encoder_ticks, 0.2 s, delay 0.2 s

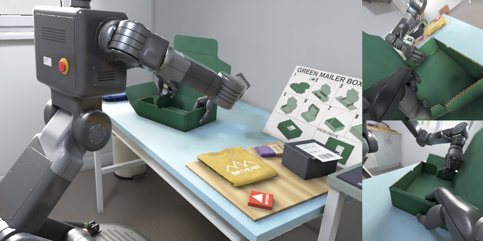R joints 62 30 -66 62 111 -88 -62, 448 -132 788, -43 5 -90, -6 100 8, 7, tips 15 34 124, 21 56 124, 4 57 124, -12 57 121, -28 59 109. L joints 48 29 -41 87 83 -77 -53, 485 88 825, 2 -12 -99, -4 99 -12, 27, tips 16 -17 106, 16 -76 107, 6 -44 74, -10 -41 66, -21 -39 60. Torso joints 263. Base. Camera -557 -943 1253, 70 63 -34, 68 -73 4
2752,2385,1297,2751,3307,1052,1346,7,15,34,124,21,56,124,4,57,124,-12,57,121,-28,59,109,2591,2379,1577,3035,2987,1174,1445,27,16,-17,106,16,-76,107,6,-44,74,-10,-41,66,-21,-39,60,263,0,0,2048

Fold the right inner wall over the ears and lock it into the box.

2722,2447,1315,2882,3260,1146,1379,0,19,68,108,20,41,117,4,52,121,-12,55,120,-27,58,109,2576,2380,1581,3031,2994,1185,1433,29,20,-16,107,16,-76,108,6,-44,74,-10,-41,67,-21,-39,60,262,0,0,2048
